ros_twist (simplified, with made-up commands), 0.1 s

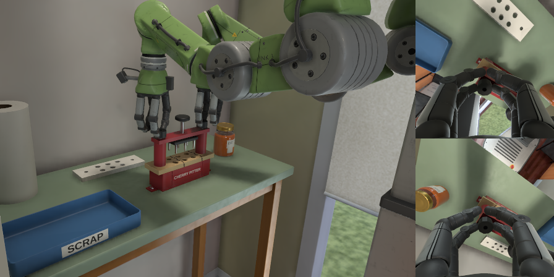R 446 -20 966, 0 0 -100, -52 85 0, 3, tips 18 -12 143, 18 7 141, -18 21 146, -18 -19 145. L 479 143 966, 0 0 -100, 52 -85 0, 0, tips 18 10 142, 18 -6 141, -18 -20 146, -18 20 146. Base. Camera -201 660 1246, 65 -68 -33, -71 -70 6

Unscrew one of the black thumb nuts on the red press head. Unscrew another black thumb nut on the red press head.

right_twist: {linear: {x: 0.032, y: -0.019, z: -0.003}, angular: {x: -0.02, y: 0.01, z: 2.06}}
right_gripper: {position: 0.000}
right_thumb: {thumb_x: 0.000, thumb_y: 0.000, thumb_z: 0.000}
right_index: {index_x: 0.000, index_y: 0.012, index_z: 0.017}
right_middle: {middle_x: 0.000, middle_y: 0.000, middle_z: 0.000}
right_ring: {ring_x: 0.000, ring_y: 0.000, ring_z: 0.000}
left_twist: {linear: {x: -0.027, y: 0.026, z: -0.001}, angular: {x: 0.02, y: -0.01, z: 2.05}}
left_gripper: {position: 0.000}
left_thumb: {thumb_x: 0.000, thumb_y: 0.017, thumb_z: 0.013}
left_index: {index_x: 0.000, index_y: -0.033, index_z: 0.021}
left_middle: {middle_x: 0.000, middle_y: -0.016, middle_z: 0.013}
left_ring: {ring_x: 0.000, ring_y: 0.019, ring_z: 0.008}
cmd_vel: {linear: {x: 0.000, y: 0.000}, angular: {z: 0.00}}
